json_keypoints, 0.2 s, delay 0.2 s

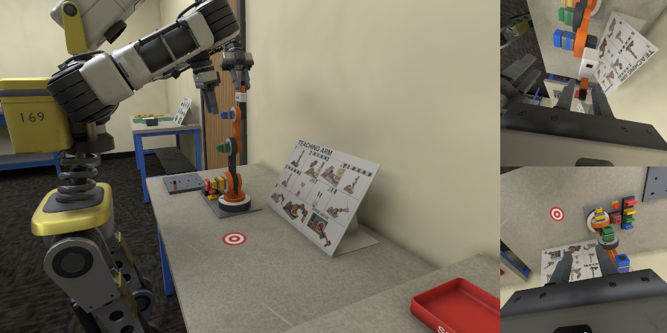R 383 70 1145, 20 0 -98, 0 100 -1, 44. L 516 134 1217, 1 -50 -87, 100 0 0, 32. Base. Camera 114 -857 1242, 38 88 -29, 92 -40 -1
{"right": {"points": [359.4, 70.1, 1262.5, 383.4, 37.7, 1145.0, 383.2, 101.4, 1144.7]}, "left": {"points": [515.4, 193.6, 1320.9, 541.9, 133.8, 1217.1, 490.2, 133.6, 1216.9]}, "base": [0.0, 0.0, 0.000]}

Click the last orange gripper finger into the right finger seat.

{"right": {"points": [359.6, 70.1, 1262.1, 383.6, 37.7, 1144.6, 383.4, 101.4, 1144.3]}, "left": {"points": [505.2, 218.6, 1338.5, 532.5, 158.3, 1235.1, 480.8, 158.2, 1234.5]}}
